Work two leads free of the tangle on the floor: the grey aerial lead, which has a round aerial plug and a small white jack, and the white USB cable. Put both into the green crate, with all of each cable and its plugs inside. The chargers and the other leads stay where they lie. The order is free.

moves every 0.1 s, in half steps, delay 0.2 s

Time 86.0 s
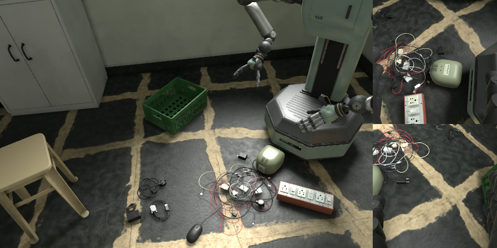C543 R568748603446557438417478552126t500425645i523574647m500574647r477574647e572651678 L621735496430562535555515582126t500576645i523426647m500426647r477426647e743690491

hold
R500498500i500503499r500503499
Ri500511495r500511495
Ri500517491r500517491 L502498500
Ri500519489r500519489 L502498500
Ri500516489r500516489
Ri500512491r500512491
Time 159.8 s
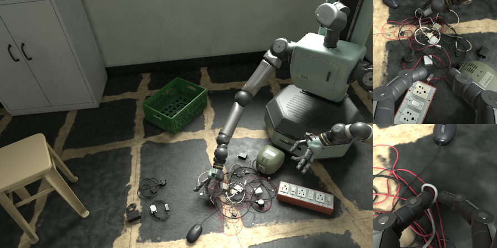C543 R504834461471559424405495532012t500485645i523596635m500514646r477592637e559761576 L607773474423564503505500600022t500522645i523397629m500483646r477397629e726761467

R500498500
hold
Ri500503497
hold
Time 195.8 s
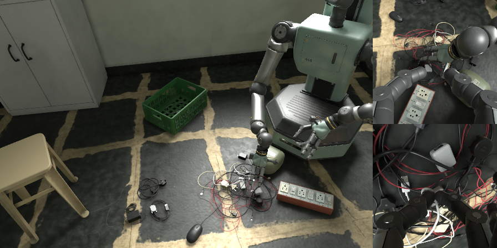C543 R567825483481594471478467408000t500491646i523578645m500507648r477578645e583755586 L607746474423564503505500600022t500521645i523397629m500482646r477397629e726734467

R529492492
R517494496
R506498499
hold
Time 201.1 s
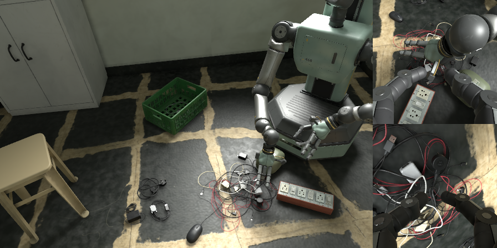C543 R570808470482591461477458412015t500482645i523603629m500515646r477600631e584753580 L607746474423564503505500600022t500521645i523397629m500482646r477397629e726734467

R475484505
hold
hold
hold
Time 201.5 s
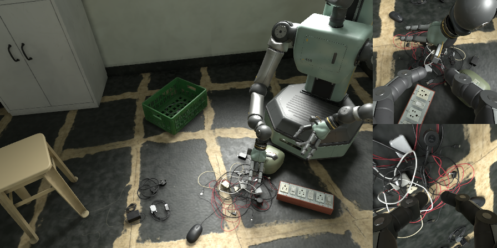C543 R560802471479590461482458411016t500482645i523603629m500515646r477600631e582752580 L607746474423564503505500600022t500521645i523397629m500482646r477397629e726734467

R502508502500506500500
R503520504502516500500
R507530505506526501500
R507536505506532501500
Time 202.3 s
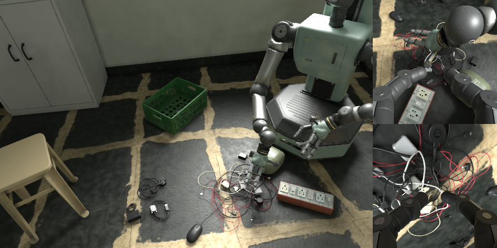C543 R561811473471591471462462416016t500482645i523603629m500515646r477600631e582751578 L607746474423564503505500600022t500521645i523397629m500482646r477397629e726734467

R507540507506534501500
R507538507506534501500
R505528505506526501500
R503516504504518502500
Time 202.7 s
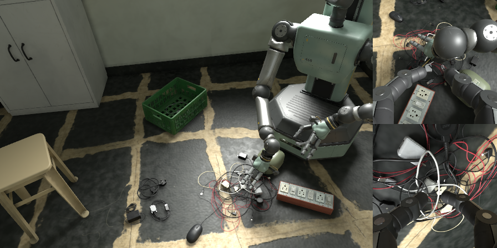C543 R562820474465593485441466427016t500482645i523603629m500515646r477600631e585750571 L607746474423564503505500600022t500521645i523397629m500482646r477397629e726734467

R502506502
R500502500500502500500
hold
hold
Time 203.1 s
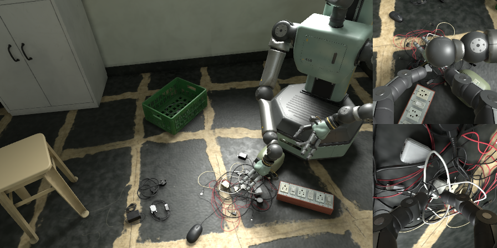C543 R563825475463593493431467435016t500482645i523603629m500515646r477600631e587748566 L607746474423564503505500600022t500521645i523397629m500482646r477397629e726734467

hold
R500514500
R500530498
R502536498
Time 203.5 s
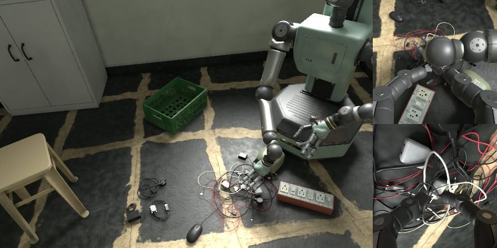C543 R563825475463593493431468435016t500482645i523603629m500515646r477600631e588748566 L607746474423564503505500600022t500521645i523397629m500482646r477397629e726734467

R502532498
R500526500
R500520500
R502518498
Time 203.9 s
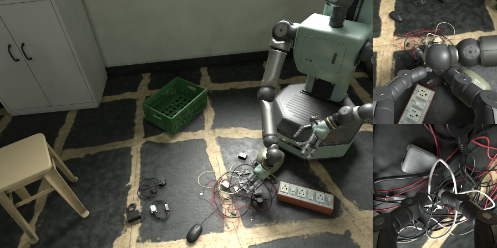C543 R563833475463593493431468435016t500482645i523603629m500515646r477600631e589747563 L607746474423564503505500600022t500521645i523397629m500482646r477397629e726734467

R500516500
R500510500
R500502500
hold
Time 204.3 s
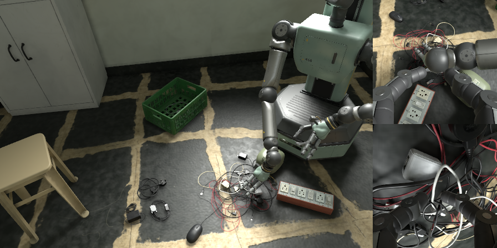C543 R563837475463593494431468435016t500482645i523603629m500515646r477600631e591746560 L607746474423564503505500600022t500521645i523397629m500482646r477397629e726734467

hold
Rt500502500m500499501r500502498
Rt500506500m500496501
Rm500495500
Rt500506500m500494500
Rt500506500m500494500
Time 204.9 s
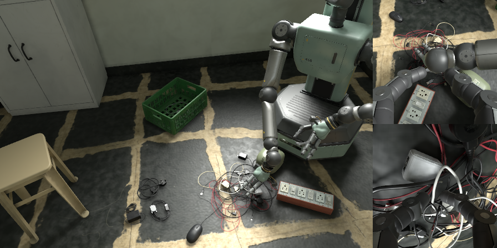C543 R563837474463593493431468435011t500485645i523603629m500514647r477600632e591746560 L607746474423564503505500600022t500521645i523397629m500482646r477397629e726734467

Rt500506500m500494500
Rt500506500m500494500
Rt500506499m500493499
Rt500507499m500492499
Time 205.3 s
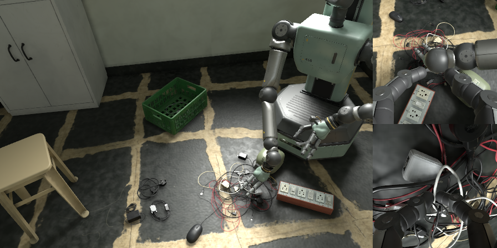C543 R563837474463593493431468435000t500490646i523603629m500508648r477600632e591746560 L607746474423564503505500600022t500521645i523397629m500482646r477397629e726734467

Rt500505498m500493497
Rt500509496i500497503m500487494r500501499
Rt500513494i500494505m500482491r500498502
R500500502493500495500t500513494i500494505m500481491r500494504
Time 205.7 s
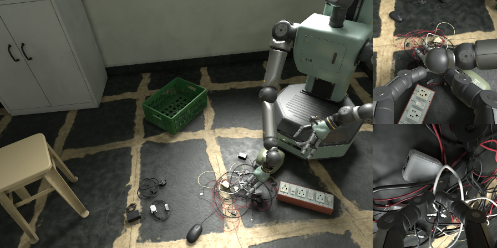C543 R563837474463593493431468435000t500491647i523602629m500508649r477600632e591746560 L607746474423564503505500600022t500521645i523397629m500482646r477397629e726734467

R499500504485500488500i500494505r500493505
R495502505480500483500i500494505r500494505e484522548
R495502505475500479500i500494505r500493504
R495502507473500476500i500494504r500493504
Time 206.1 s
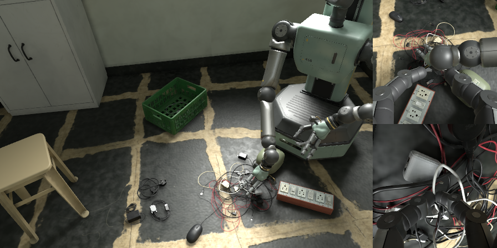C543 R563838475468594487429467438000t500492646i523596635m500507648r477593637e590748564 L607746474423564503505500600022t500521645i523397629m500482646r477397629e726734467

R495502507471500476500r500494504
R493504505471500478500i500497502r500493504
R495504505473500478500i500496503
R495502505478500483500r500497501
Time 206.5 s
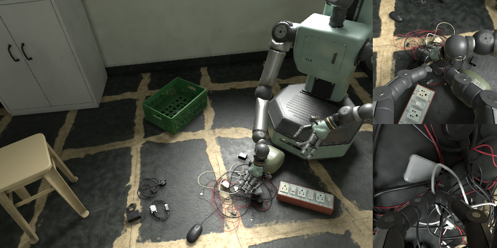C543 R562838476484593468423468444000t500492646i523589640m500507648r477586642e589753576 L607746474423564503505500600022t500521645i523397629m500482646r477397629e727734467

R498500504485500488500i500499501r500498501
R500500502493500493500i500502499r500498501
Rr500497501
hold
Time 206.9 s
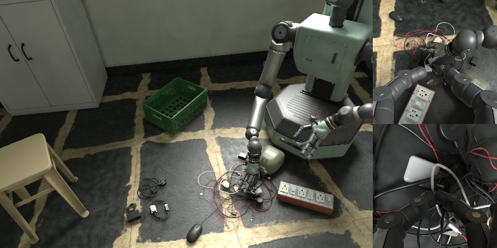C543 R562838476494589455420469449000t500492646i523587642m500507648r477581644e590756582 L607746474423564503505500600022t500521645i523397629m500482646r477397629e727734467

hold
R506498501494500497500
R510498501491500493500
R512500504491500493500
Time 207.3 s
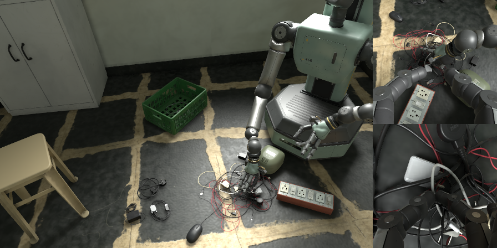C543 R562839476495589454420469449000t500492646i523589640m500507648r477578645e590756582 L607746474423564503505500600022t500521645i523397629m500482646r477397629e726734467

R514498502489500493500
R514500504489500491500
R512500504491500493500
R508498501495500495500
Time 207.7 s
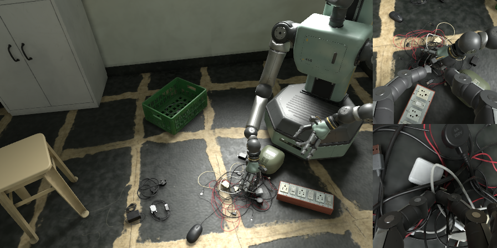C543 R565839477500585448418470451000t500492646i523589640m500507648r477578645e591757585 L607746474423564503505500600022t500521645i523397629m500482646r477397629e726734467

hold
hold
R502492500
R504484499
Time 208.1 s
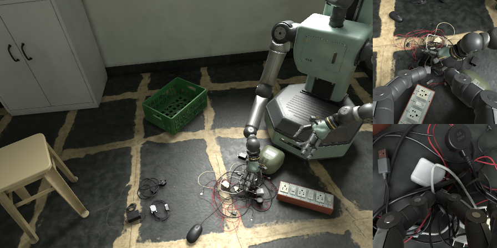C543 R566839477503583445417471452000t500492646i523589640m500507648r477578645e592758586 L607746474423564503505500600022t500521645i523397629m500482646r477397629e727734467

R506482497502500502500
R511482493504500502500
R515484492504500502500
R515486490503500504500
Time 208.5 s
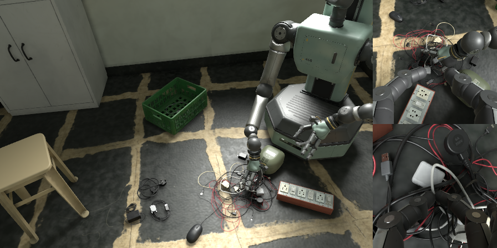C543 R567836476502584446417471452000t500492646i523589640m500507648r477578645e593758587 L607746474423564503505500600022t500521645i523397629m500482646r477397629e727734467

R517490492505500505500
R515488492505500505500
R509492495
hold
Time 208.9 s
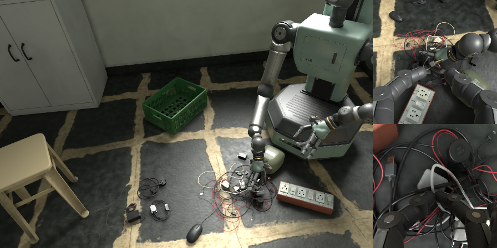C543 R571834475500586449418471451000t500492646i523589640m500507648r477578645e594758586 L607746474423564503505500600022t500521645i523397629m500482646r477397629e726734467

hold
hold
hold
hold
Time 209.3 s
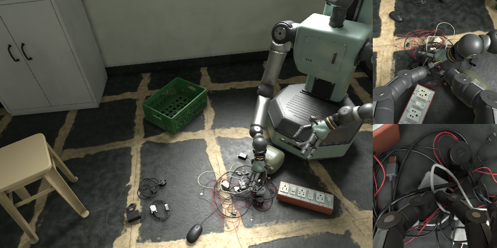C543 R571833474499586450418470451000t500492646i523589640m500507648r477578645e595758586 L607746474423564503505500600022t500521645i523397629m500482646r477397629e726734467

hold
Rt500509496i500502498m500486493r500504498
Rt500500497i500506495m500497496r500515492
Rt500492499i500513490m500507498r500518489
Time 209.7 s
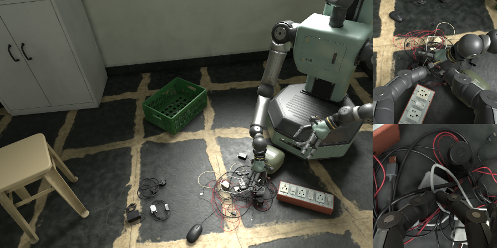C543 R571833474499586450418470451000t500492646i523589640m500507648r477578645e595758586 L607746474423564503505500600022t500521645i523397629m500482646r477397629e726734467

Rt500491499m500509499r500517489
Rt500490500i500508493m500509500r500512491
Rt500492500m500505500r500508494
Ri500502498m500501500
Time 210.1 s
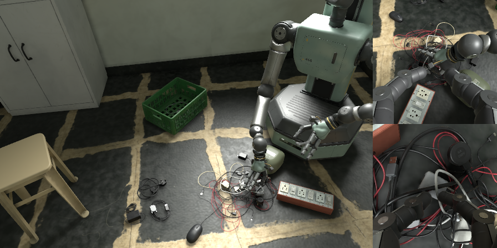C543 R571833474499586450418470451010t500485645i523601631m500514647r477597634e595758586 L607746474423564503505500600022t500521645i523397629m500482646r477397629e726734467

Rt500498500i500502498
Rt500501500
Rt500502500
Rt500502500
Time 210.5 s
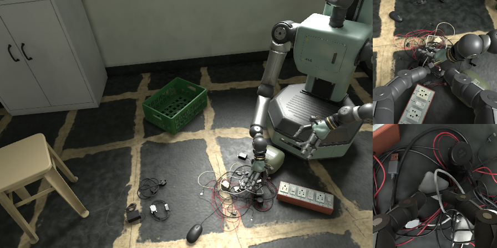C543 R571833474499586450418470451019t500480645i523599632m500516647r477603629e595758586 L607746474423564503505500600022t500521645i523397629m500482646r477397629e727734467

Rt500502500
Ri500503498
R500490500
R500468500i500504496
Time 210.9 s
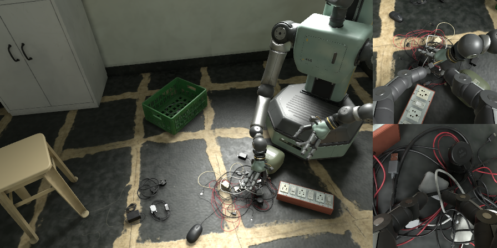C543 R571833474499586450418470451016t500482645i523599633m500516647r477603629e595758586 L607746474423564503505500600022t500521645i523397629m500482646r477397629e727734467

R496448499e497502508
R490444501500506498500i500502498e497500506
R484452500499514496500
R486466498497524494500
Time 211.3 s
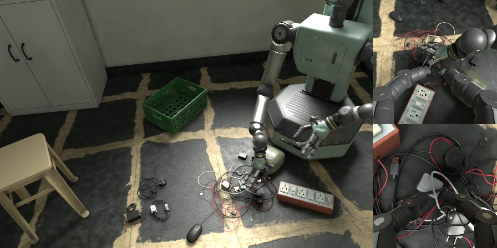C543 R571826474499586450418470451016t500482645i523602629m500516647r477603629e595759587 L607746474423564503505500600022t500521645i523397629m500482646r477397629e726734467

R486476500495532491500
R484480500495536491500
R482480500495536491500
R480480499495538491500
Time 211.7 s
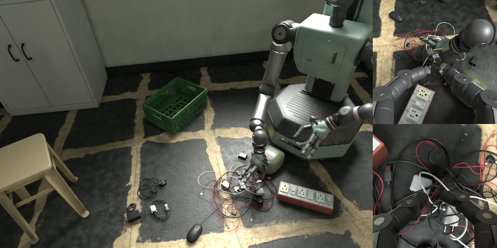C543 R567819474493585448409474469016t500482645i523603629m500516647r477603629e597760588 L607746474423564503505500600022t500521645i523397629m500482646r477397629e727734467

R478478501495538491500
R476478501495538491500
R476480501495538489500
R478480499497538490500
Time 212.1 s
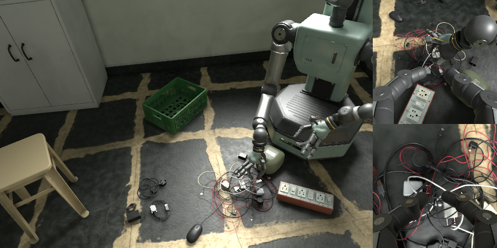C543 R562815474485584448402480496016t500482645i523603629m500516647r477603629e601760589 L607746474423564503505500600022t500521645i523397629m500482646r477397629e727734467

R478480499497538492500
R476478499495536491500
R476478499495536491500
R478478499495538491500e489496489
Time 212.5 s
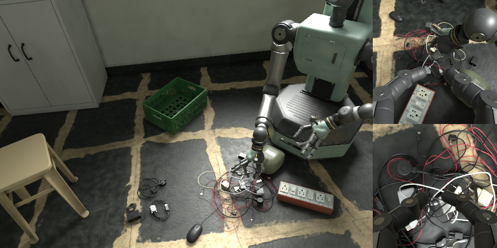C543 R557811474477584451404488525016t500482645i523603629m500516647r477603629e602760587 L607746474423564503505500600022t500521645i523397629m500482646r477397629e727734467

R478478499495538491500
R476480501497536492500
R482482500497530494500
R486486500497522496500
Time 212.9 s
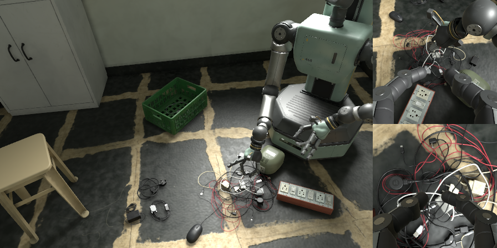C543 R552806474470585456414496551016t500482645i523603629m500516647r477603629e601760584 L607746474423564503505500600022t500521645i523397629m500482646r477397629e726734467

R492492501499514496500
hold
hold
hold
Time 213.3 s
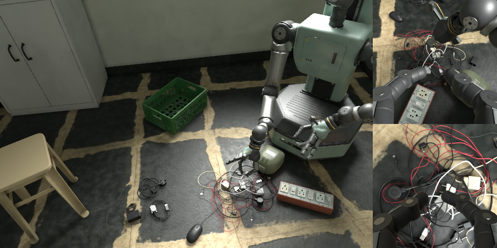C543 R549804474467585459422500563016t500482645i523603629m500516647r477603629e600759582 L607746474423564503505500600022t500521645i523397629m500482646r477397629e726734467

R500506500e498506500 L500506502e500508502
R500520500e498520500 L500520502e500522502
R500534500e500534500 L500534500e500536502
R500542500e500542500 L500542500e500544502
R500540500e500544500 L500540502e500544500
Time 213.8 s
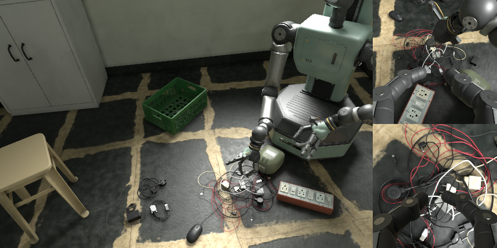C543 R549806474467585459422500563016t500482645i523603629m500516647r477603629e600760582 L607749474423564503505500600022t500521645i523397629m500482646r477397629e727736467

R500530502e500538500 L500530502e497534496
hold
hold
hold
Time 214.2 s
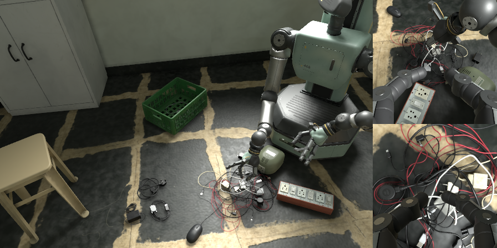C543 R549815474467585459422500562016t500482645i523603629m500516647r477603629e600769582 L607757474423564503505500600022t500521645i523397629m500482646r477397629e727745467

hold
hold
R497526492508504503500
R492554483513508508500
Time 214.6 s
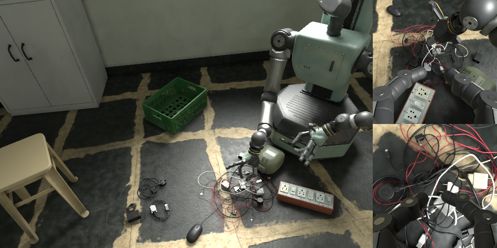C543 R549815474467585459422500562016t500482645i523603629m500516647r477603629e600769582 L607757474423564503505500600022t500521645i523397629m500482646r477397629e726745467

R490568481517510510500
R492568483517510508500
R493560489511506506500
R499552496
